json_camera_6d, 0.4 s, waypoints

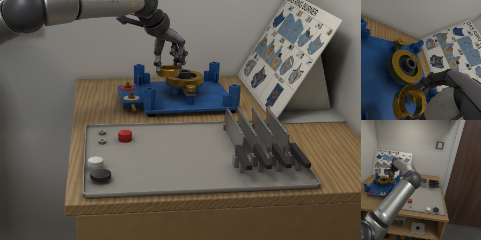R -30 -138 1540, -2 94 35, 72 -23 66, 52, tips 13 6 105, 20 70 105, 5 70 105, -8 36 46. Base. Camera 549, 2 -93 -36
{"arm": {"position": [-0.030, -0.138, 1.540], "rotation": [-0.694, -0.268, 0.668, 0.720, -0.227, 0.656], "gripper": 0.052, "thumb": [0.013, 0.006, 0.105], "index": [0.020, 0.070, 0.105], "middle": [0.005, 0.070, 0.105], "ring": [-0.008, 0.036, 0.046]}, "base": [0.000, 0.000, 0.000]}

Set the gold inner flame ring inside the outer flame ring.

{"arm": {"position": [0.011, -0.174, 1.625], "rotation": [-0.532, -0.308, 0.789, 0.847, -0.172, 0.504], "gripper": 0.037, "thumb": [0.014, 0.022, 0.104], "index": [0.020, 0.062, 0.105], "middle": [0.005, 0.064, 0.104], "ring": [-0.008, 0.036, 0.046]}, "base": [0.000, 0.000, 0.000]}
